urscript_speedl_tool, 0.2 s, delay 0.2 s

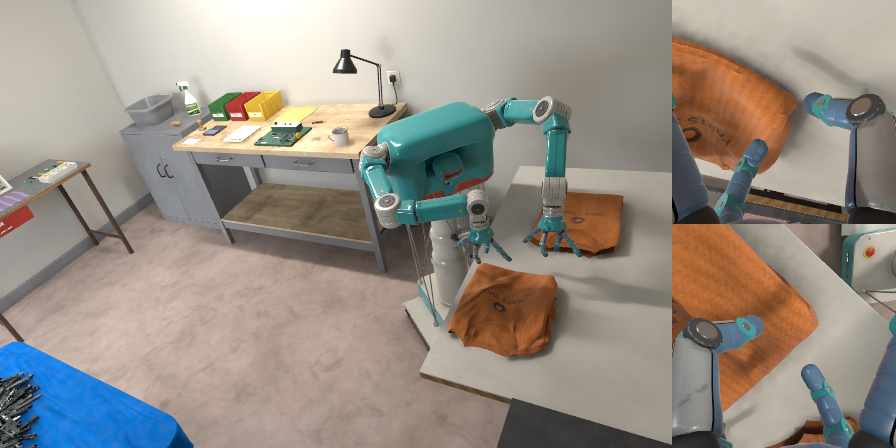R 251 1099 1319, 0 100 -2, 61 1 79, 45, tips 0 -29 124, 96 0 108, 0 29 123, -93 0 111. L 464 1098 1277, -15 95 -29, 77 29 56, 43, tips 0 28 123, 96 0 108, 0 -28 123, -96 0 108. Base. Camera 2000, -13 54 83, 97 23 0

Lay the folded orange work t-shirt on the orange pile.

speedl(in_tool([-0.002, 0.050, 0.052, 0.32, 0.01, -0.18]), a=5) # right
rq_move(164) # right
set_thumb([0.000, 0.000, 0.000]) # right
set_index([0.000, 0.000, 0.000]) # right
set_middle([0.000, 0.000, 0.000]) # right
set_ring([0.000, 0.000, 0.000]) # right
speedl(in_tool([-0.026, -0.031, 0.084, -0.03, 0.03, -0.13]), a=5) # left
rq_move(168) # left
set_thumb([0.000, 0.000, 0.000]) # left
set_index([0.000, 0.000, 0.000]) # left
set_middle([0.000, 0.000, 0.000]) # left
set_ring([0.000, 0.000, 0.000]) # left
set_base([0.000, 0.000, 0.00])
